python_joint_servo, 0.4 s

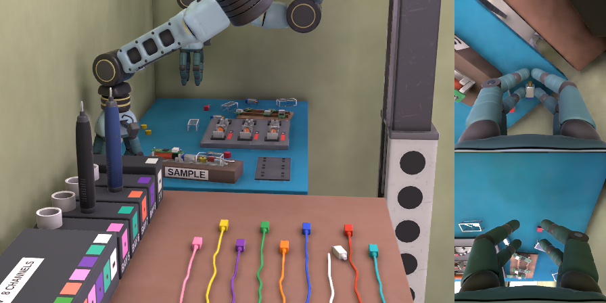R joints 8 2 3 94 1 -103 87, 441 -267 97, 0 -1 -100, 0 -100 1, 31, tips 18 -24 131, 19 24 131, -19 24 131, -19 -23 131. L joints 49 32 -75 50 -112 61 56, 523 291 15, 2 -3 -100, 79 61 0, 1, tips 19 9 129, 19 -8 129, -19 -14 131, -19 13 131. Torso joints 905. Base. Camera 160 1763 526, 9 -95 -30, -100 -9 0
right.servo_j([0.145, 0.033, 0.060, 1.646, 0.017, -1.792, 1.512])
right.gripper.move(0.031)
right.move_thumb(0.018, -0.024, 0.131)
right.move_index(0.019, 0.024, 0.131)
right.move_middle(-0.019, 0.024, 0.131)
right.move_ring(-0.019, -0.023, 0.131)
left.servo_j([0.847, 0.557, -1.301, 0.874, -1.948, 1.056, 0.979])
left.gripper.move(0.001)
left.move_thumb(0.019, 0.009, 0.129)
left.move_index(0.019, -0.008, 0.129)
left.move_middle(-0.019, -0.014, 0.131)
left.move_ring(-0.019, 0.013, 0.131)
torso.move(0.905)
base.move(0.000, 0.000, 0.000)

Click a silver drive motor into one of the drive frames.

right.move_middle(-0.019, 0.023, 0.131)
left.servo_j([0.842, 0.561, -1.292, 0.870, -1.951, 1.055, 1.058])
left.move_thumb(0.019, 0.010, 0.130)
left.move_middle(-0.019, -0.005, 0.128)
left.move_ring(-0.019, 0.005, 0.128)
